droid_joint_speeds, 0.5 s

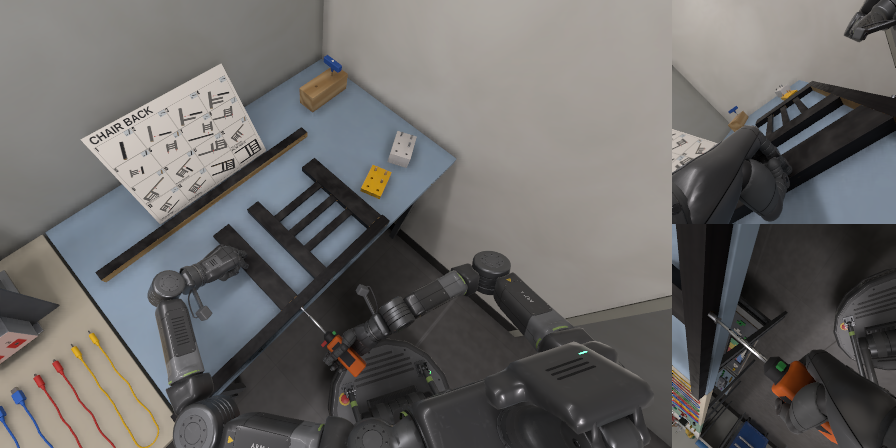R joints 65 7 -92 109 -116 43 -20, 227 246 11, -41 91 -1, 15 6 -99, 0, tips 13 37 121, 18 57 122, 5 45 120, -12 53 121, -30 56 108. L joints 55 64 -41 63 128 -74 -75, 527 417 33, 12 -35 -93, -48 80 -37, 0, tips 21 -44 80, 17 -50 125, 6 -43 75, -10 -40 66, -22 -39 60. Torso joints 201. Base. Camera 203 295 930, 39 -17 -90, -27 -96 7

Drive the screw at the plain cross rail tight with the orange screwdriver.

[0.01, -0.01, 0.00, -0.03, 0.03, -0.01, -0.03, 1.00, 0.000, 0.000, 0.000, 0.000, 0.002, 0.002, 0.000, 0.000, 0.000, 0.000, 0.000, 0.000, 0.000, 0.000, 0.000, 0.00, 0.00, 0.00, 0.00, 0.00, 0.00, 0.00, 1.00, 0.000, 0.000, 0.000, 0.000, 0.000, 0.000, 0.000, 0.000, 0.000, 0.000, 0.000, 0.000, 0.000, 0.000, 0.000, 0.000, 0.000, 0.000, 0.000]
